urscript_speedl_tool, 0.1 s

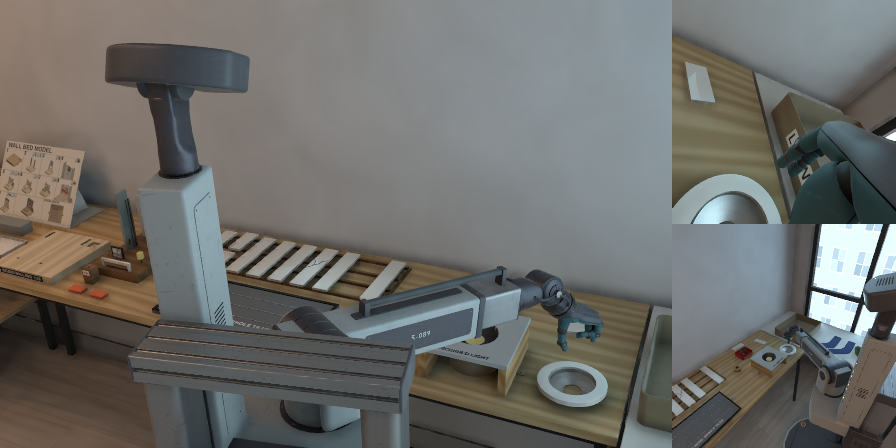R 516 1059 1507, 7 100 2, 91 -8 40, 60, tips 15 10 122, 24 85 123, 6 86 123, -8 31 78, -18 32 70. Base. Camera 1196, -3 43 90, 100 6 0

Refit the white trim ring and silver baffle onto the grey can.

speedl(in_tool([-0.030, 0.018, 0.038, -0.07, 0.01, -0.19]), a=5)
rq_move(90)
set_thumb([0.000, 0.000, 0.000])
set_index([0.000, 0.000, 0.000])
set_middle([0.000, 0.000, 0.000])
set_ring([0.000, 0.000, 0.000])
set_little([0.000, 0.000, 0.000])
set_base([0.000, 0.000, 0.00])
